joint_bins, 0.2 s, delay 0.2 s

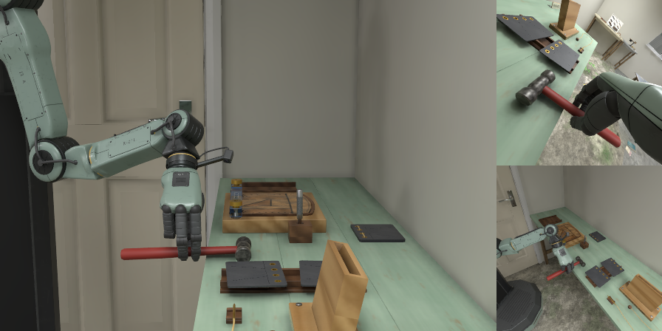R joints -32 8 102 -34 -94 61, 558 167 836, 0 0 -100, 80 -60 0, 17, tips 20 38 148, 31 73 150, 8 74 149, -13 52 67. Torso joints 664. Base. Camera 1588 -480 1210, -78 60 -16, 61 79 0

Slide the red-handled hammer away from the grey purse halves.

129 126 130 128 129 127 4 127 121 131 129 131 129 128 131 130 128 128 128 128 128 128 128
